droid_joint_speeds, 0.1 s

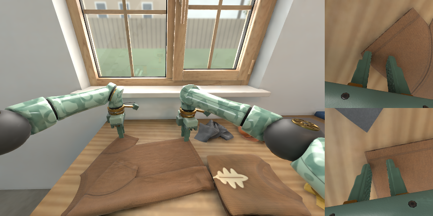R joints 115 14 -86 58 129 -117 -19, 691 -110 808, 0 0 -100, -98 -22 0, 25. L joints 123 22 -103 55 -110 106 -80, 713 202 809, 0 -1 -100, -98 -20 0, 25. Torso joints 103. Base. Head 0 26. Camera 280 0 1161, 90 0 -44, 0 -100 0

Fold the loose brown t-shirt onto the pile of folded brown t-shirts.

[-0.04, 0.00, 0.00, 0.00, -0.05, 0.04, -0.02, 0.77, -0.04, 0.00, 0.00, -0.01, 0.00, -0.05, 0.01, 0.77, 0.000, 0.000, 0.000, 0.00, 0.00, 0.00]
